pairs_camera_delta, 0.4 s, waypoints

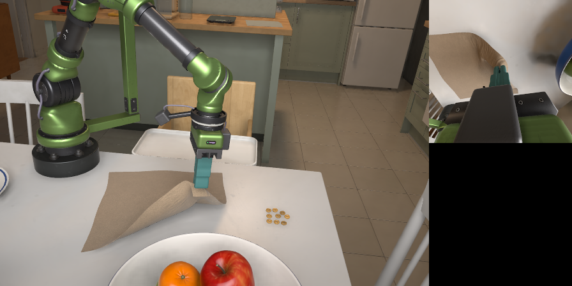R -28 79 790, -11 92 38, 19 40 -90, 2. Camera 529, 4 -90 -44

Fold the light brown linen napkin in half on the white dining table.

position x=-24 y=-20 z=+27 rotation rx=-2.5 ry=+7.2 rz=+5.1 grip=+1
